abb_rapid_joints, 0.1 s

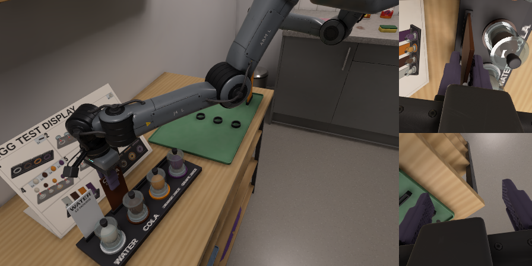R joints 17 -3 -11 80 -1 -97 12, 523 -148 152, 0 0 -100, 0 -100 0, 94. L joints 5 24 80 67 -35 -92 -116, 172 749 136, 0 0 -100, -94 -35 0, 16. Torso joints 667. Base. Camera -367 797 680, 65 -43 -63, -58 -81 -4
T_ROB_R: MoveAbsJ [17.0,-3.5,-10.8,80.1,-1.0,-97.4,12.3], vmax, fine, tool0;
T_ROB_R: g_MoveTo 94.0;
T_ROB_L: MoveAbsJ [5.4,24.1,80.0,67.0,-34.6,-92.2,-115.7], vmax, fine, tool0;
T_ROB_L: g_MoveTo 16.5;
Set_torso [667.0];
Set_base [0.0,0.0,0.0];

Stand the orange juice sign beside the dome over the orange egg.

T_ROB_L: MoveAbsJ [8.1,23.7,82.3,72.2,-36.5,-98.5,-116.1], vmax, fine, tool0;
T_ROB_L: g_MoveTo 29.7;
Set_base [-0.2,0.1,0.0];
